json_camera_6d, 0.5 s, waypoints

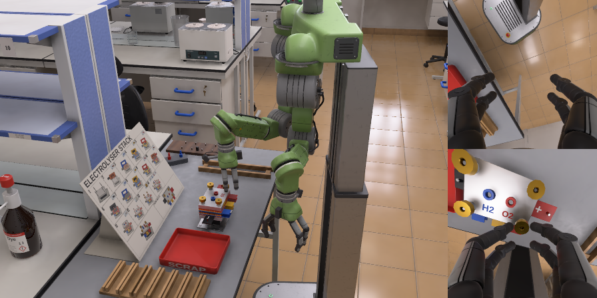R 25 130 1762, 10 87 48, -8 -47 88, 26, tips 19 -21 146, 18 21 146, -18 21 146, -18 -21 146. L 188 274 1468, 4 88 48, 79 27 -56, 93, tips 18 54 147, 18 -54 147, -18 -55 146, -18 55 147. Base. Camera 1076, -4 -88 -48
{"right": {"position": [0.025, 0.130, 1.762], "rotation": [-0.992, 0.126, -0.018, -0.076, -0.472, 0.878], "gripper": 0.026, "thumb": [0.019, -0.021, 0.146], "index": [0.018, 0.021, 0.146], "middle": [-0.018, 0.021, 0.146], "ring": [-0.018, -0.021, 0.146]}, "left": {"position": [0.188, 0.274, 1.468], "rotation": [0.618, -0.394, 0.680, 0.785, 0.270, -0.557], "gripper": 0.093, "thumb": [0.018, 0.054, 0.147], "index": [0.018, -0.054, 0.147], "middle": [-0.018, -0.055, 0.146], "ring": [-0.018, 0.055, 0.147]}, "base": [0.000, 0.000, 0.000]}

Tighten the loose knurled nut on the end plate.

{"right": {"position": [0.024, 0.131, 1.760], "rotation": [-0.995, 0.093, 0.045, -0.005, -0.476, 0.879], "gripper": 0.016, "thumb": [0.019, -0.016, 0.146], "index": [0.018, 0.016, 0.146], "middle": [-0.018, 0.017, 0.146], "ring": [-0.018, -0.016, 0.146]}, "left": {"position": [0.188, 0.274, 1.468], "rotation": [0.622, -0.392, 0.678, 0.783, 0.275, -0.559], "gripper": 0.094, "thumb": [0.018, 0.054, 0.147], "index": [0.018, -0.055, 0.147], "middle": [-0.018, -0.055, 0.146], "ring": [-0.018, 0.055, 0.146]}, "base": [0.000, 0.000, -0.001]}
